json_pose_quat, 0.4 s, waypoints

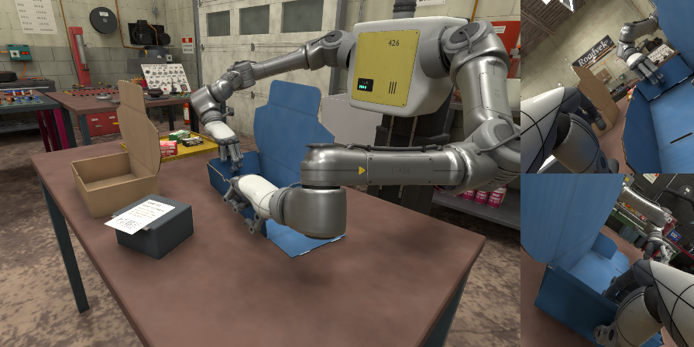R 602 -126 53, -3 15 -99, 2 99 15, 20, tips 15 31 133, 27 67 134, 7 67 134, -11 47 60. L 720 140 62, 13 -61 -78, -17 77 -62, 27, tips 15 -20 122, 17 -81 123, 7 -47 80, -11 -43 71. Base. Camera 989 640 383, -50 -78 -38, -84 54 1
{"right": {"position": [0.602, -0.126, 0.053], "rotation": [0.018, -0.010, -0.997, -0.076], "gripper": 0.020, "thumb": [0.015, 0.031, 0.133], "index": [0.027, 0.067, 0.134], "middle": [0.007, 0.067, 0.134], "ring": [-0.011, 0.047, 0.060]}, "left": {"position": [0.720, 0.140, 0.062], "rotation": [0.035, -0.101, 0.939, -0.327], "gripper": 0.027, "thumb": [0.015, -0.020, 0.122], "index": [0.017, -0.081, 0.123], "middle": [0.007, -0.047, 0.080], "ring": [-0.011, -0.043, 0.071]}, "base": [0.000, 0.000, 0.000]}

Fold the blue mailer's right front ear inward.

{"right": {"position": [0.602, -0.126, 0.054], "rotation": [0.019, -0.010, -0.997, -0.077], "gripper": 0.005, "thumb": [0.007, 0.065, 0.118], "index": [0.024, 0.054, 0.130], "middle": [0.006, 0.054, 0.129], "ring": [-0.011, 0.047, 0.061]}, "left": {"position": [0.658, 0.142, 0.069], "rotation": [0.035, -0.101, 0.940, -0.325], "gripper": 0.028, "middle": [0.006, -0.047, 0.080], "ring": [-0.011, -0.043, 0.072]}}
